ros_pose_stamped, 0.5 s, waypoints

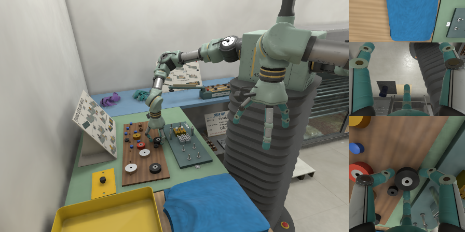R 357 -458 29, -1 0 -100, -76 65 0, 62, tips 0 -39 147, 34 20 147, -34 19 147. L 436 122 360, 0 0 -100, 0 -100 0, 142, tips 0 82 147, 71 -41 147, -71 -41 147. Base. Camera 971 299 674, -63 -63 -46, -69 72 -4
right_pose: {position: {x: 0.3573, y: -0.4582, z: 0.0292}, orientation: {x: 0.421, y: -0.907, z: -0.001, w: 0.003}}
right_gripper: {position: 0.0621}
right_thumb: {thumb_x: 0.0000, thumb_y: -0.0386, thumb_z: 0.1469}
right_index: {index_x: 0.0341, index_y: 0.0196, index_z: 0.1467}
right_middle: {middle_x: -0.0341, middle_y: 0.0193, middle_z: 0.1468}
left_pose: {position: {x: 0.4360, y: 0.1218, z: 0.3600}, orientation: {x: -1.000, y: -0.001, z: 0.001, w: 0.001}}
left_gripper: {position: 0.1421}
left_thumb: {thumb_x: 0.0000, thumb_y: 0.0820, thumb_z: 0.1466}
left_index: {index_x: 0.0711, index_y: -0.0411, index_z: 0.1465}
left_middle: {middle_x: -0.0711, middle_y: -0.0410, middle_z: 0.1465}
base: {forward: 0.0000, left: 0.0000, turn_left: 0.000}

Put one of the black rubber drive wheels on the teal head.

right_pose: {position: {x: 0.3572, y: -0.4580, z: 0.0275}, orientation: {x: 0.421, y: -0.907, z: -0.001, w: 0.003}}
right_gripper: {position: 0.0344}
right_thumb: {thumb_x: 0.0000, thumb_y: -0.0227, thumb_z: 0.1437}
right_index: {index_x: 0.0180, index_y: 0.0105, index_z: 0.1424}
right_middle: {middle_x: -0.0179, middle_y: 0.0100, middle_z: 0.1426}
left_pose: {position: {x: 0.4358, y: 0.1217, z: 0.3601}, orientation: {x: -1.000, y: -0.001, z: 0.001, w: 0.000}}
